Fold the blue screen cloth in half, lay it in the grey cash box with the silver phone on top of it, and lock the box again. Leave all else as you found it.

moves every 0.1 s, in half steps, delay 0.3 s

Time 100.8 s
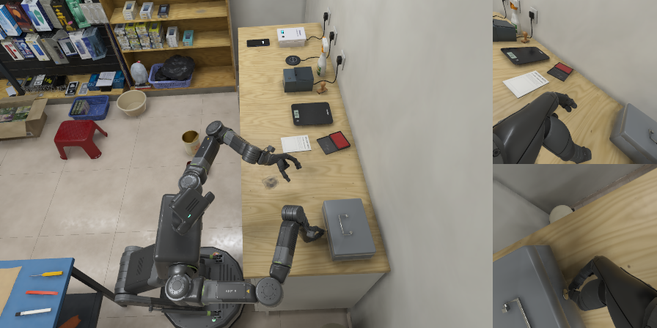C554 R562835394581549531461586467000t513540624i518551624m508554625r490541557l478541551e503804322 L535812458560559447444484419080t515501625i524406625m506405625r490460566l478460559e446808519

R497506501552516515500 L498498499
R497506501546514515500t511531484m498481489r500501500
R497504501532510510500
hold
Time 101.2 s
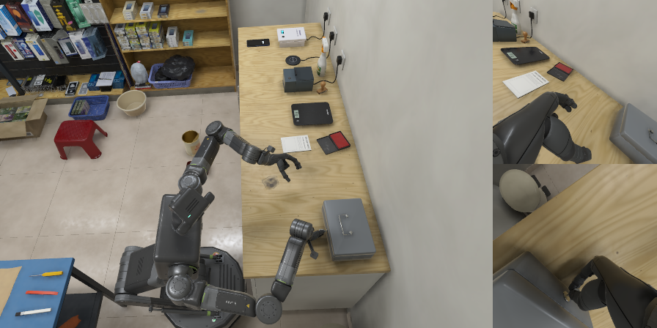C554 R562835394580545541448585510000t511541623i517550624m507556626r490542556l478542551e501814312 L535812458560559447444484419080t515501625i524406625m506405625r490460566l478460559e445808519

hold
Rt513531484
hold
Rt507516494i502491496m500489495
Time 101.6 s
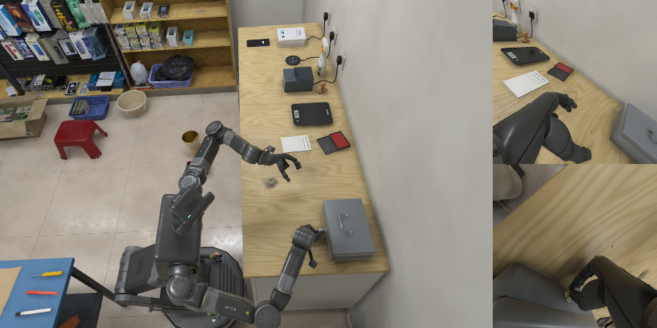C554 R562836394580542543445580524000t511541623i517551624m506556626r490543556l478542551e500819309 L535812458560559447444484419080t515501625i524406625m506405625r490460566l478460559e445808519

R498498499t499500500i500499500m500499500
R497498497t500499500i499501500m500501500
R490498497t500499500i499502500m499502500
R478500497t501499499i499502499m499502499
R463502492t501498500i499503500m500502499
R448494485494498498500t503496500i500506500m500504499r500499502l500500502
R438482478486496498500t505489500i503511501m501508499r500498506l501498505
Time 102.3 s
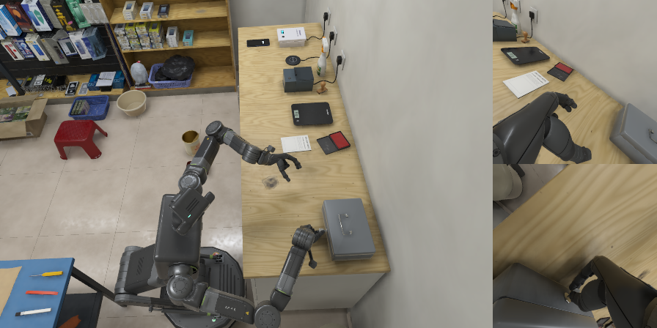C554 R561836394579543543444580524003t510538624i517553625m505558627r490543556l478542551e500819308 L535812458560559447444484419080t515501625i524406625m506405625r490460566l478460559e445808519

R431462472477492495500t504485500i503515501m501512499r500499505l500498503
R429444467467486492500t502482501i505520501m501514500r500499503l501498505
R429432465461484490500t501482501i504521501m500517500r500500502l500500503
R434430464461486490500t500487501m500513500r500500502
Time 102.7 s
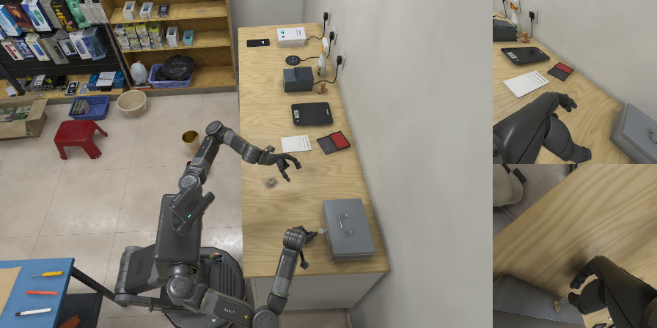C554 R550834391579544542445582517016t514531624i518560625m506565626r490541560l478541554e498816303 L535812458560559447444484419080t515501625i524406625m506405625r490460566l478460559e445808519

R445442470465488491500t500492500i502508500r500500502l500500502
R459456478475490494500r500500502e495446503
R475474488484494497500r500500502e496462501
Rr500500502l501500501e496478499
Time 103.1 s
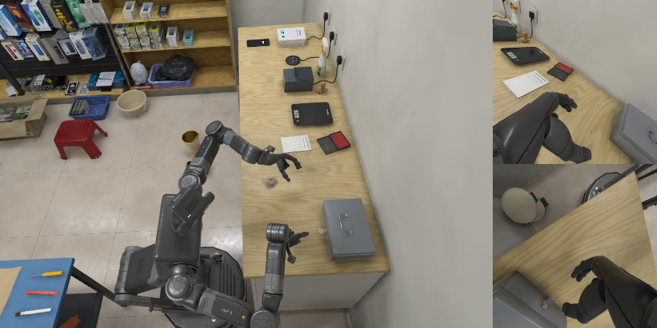C554 R536821383579549538452587489056t515511625i522583626m506583625r490541563l478540557e498802302 L535812458560559447444484419080t515501625i524406625m506405625r490460566l478460559e445808519

R497496497
Rr500499501
Rl500499501
hold
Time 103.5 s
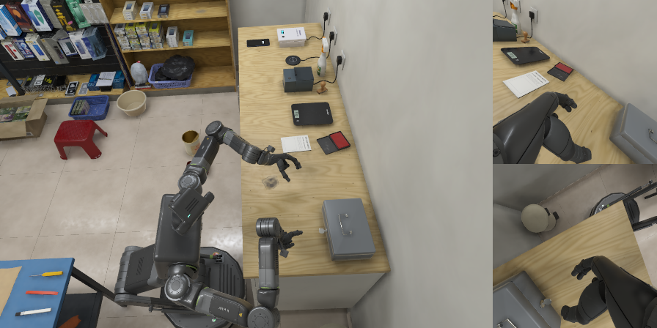C554 R531817381578550536454586479060t515509624i523584626m506584625r490541565l479540559e497797302 L535812458560559447444484419080t515501625i524406625m506405625r490460566l478460559e445808519

hold
hold
hold
hold
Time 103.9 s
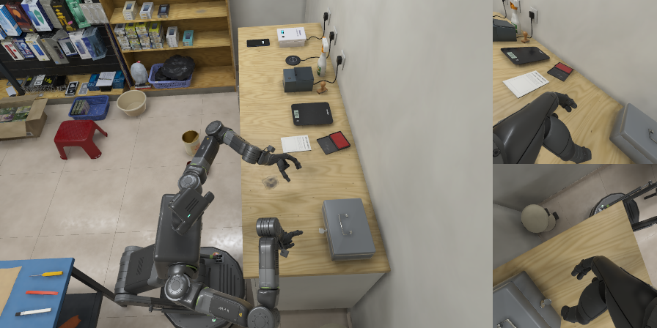C554 R531817381578551536454586479060t515509624i523584626m506584625r490540566l479539560e497797302 L535812458560559447444484419080t515501625i524406625m506405625r490460566l478460559e445808519

hold
hold
hold
hold
